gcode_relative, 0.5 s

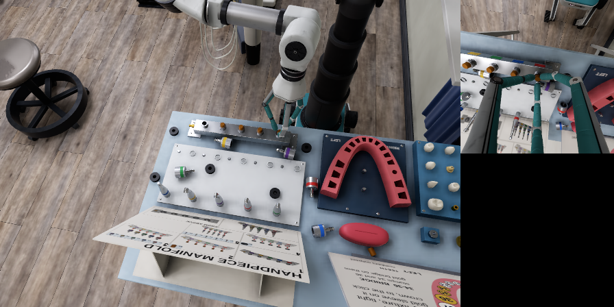R 416 -171 59, 19 -6 -98, 33 94 1, 15, tips 0 -13 199, 13 6 199, -12 7 199. Base. Camera 905 -146 868, -42 -17 -89, -22 97 -8

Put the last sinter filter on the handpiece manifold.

G91 G1 X61.6 Y64.6 Z20.4 A7.6 B-0.4 C-25.9 S17.1
M100 (thumb) 0.0 -1.5 0.0
